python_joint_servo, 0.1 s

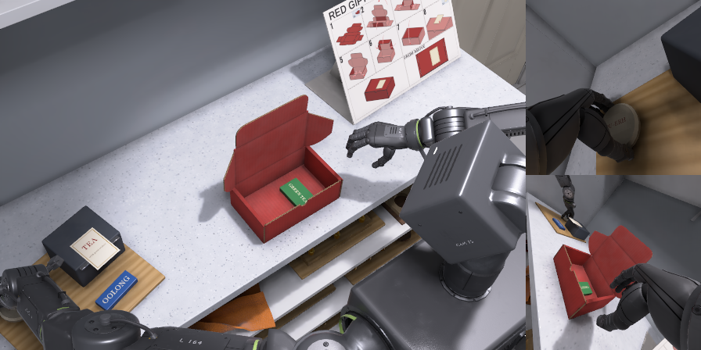R joints 115 83 -139 128 48 -12 32, 452 -228 992, 29 24 -93, 71 59 37, 48, tips 12 9 105, 17 70 106, 4 70 105, -11 71 102, -23 72 92. L joints 83 49 -121 46 85 -29 44, 634 521 873, 0 0 -100, -87 -50 0, 70, tips 12 1 104, 18 -82 105, 3 -82 105, -11 -77 102, -23 -77 91. Torso joints 768. Base. Camera -105 446 2021, 50 -36 -79, -58 -81 1
right.servo_j([2.000, 1.449, -2.425, 2.233, 0.839, -0.202, 0.551])
right.gripper.move(0.048)
right.move_thumb(0.012, 0.009, 0.105)
right.move_index(0.017, 0.070, 0.106)
right.move_middle(0.004, 0.070, 0.105)
right.move_ring(-0.011, 0.071, 0.102)
right.move_little(-0.023, 0.072, 0.092)
left.servo_j([1.440, 0.850, -2.112, 0.809, 1.477, -0.508, 0.774])
left.gripper.move(0.070)
left.move_thumb(0.012, 0.001, 0.104)
left.move_index(0.018, -0.082, 0.105)
left.move_middle(0.003, -0.082, 0.105)
left.move_ring(-0.011, -0.077, 0.102)
left.move_little(-0.023, -0.077, 0.091)
torso.move(0.768)
base.move(0.000, 0.000, 0.000)

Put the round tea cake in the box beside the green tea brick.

right.servo_j([2.000, 1.450, -2.425, 2.235, 0.839, -0.202, 0.549])
right.move_thumb(0.012, 0.009, 0.104)
right.move_index(0.017, 0.071, 0.106)
right.move_ring(-0.011, 0.070, 0.102)
left.servo_j([1.523, 0.897, -2.121, 0.898, 1.432, -0.564, 0.803])
left.gripper.move(0.055)
left.move_thumb(0.013, -0.012, 0.105)
left.move_index(0.018, -0.074, 0.106)
left.move_middle(0.003, -0.077, 0.105)
left.move_little(-0.023, -0.078, 0.090)
